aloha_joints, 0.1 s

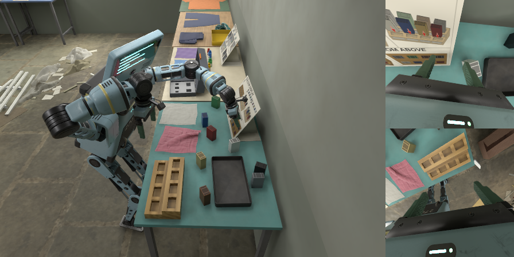R joints 12 133 47 111 -39 97 -132, 339 -268 1263, 0 0 -100, 0 -100 0, 110. L joints 118 33 -103 72 80 -65 48, 687 249 958, 39 3 -92, 7 -100 -1, 66. Torso joints 440. Base. Camera 761 -1051 1975, -21 74 -64, 97 26 -2
[2.054, 0.569, -1.802, 1.261, 1.393, -1.136, 0.834, 0.60, 0.207, 2.324, 0.820, 1.944, -0.686, 1.691, -2.311, 1.00, 0.440, 0.000, 0.000, 0.000]

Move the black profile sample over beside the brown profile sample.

[2.056, 0.576, -1.803, 1.272, 1.389, -1.135, 0.841, 0.60, 0.211, 2.325, 0.822, 1.947, -0.684, 1.692, -2.308, 1.00, 0.440, 0.051, -0.022, -0.106]
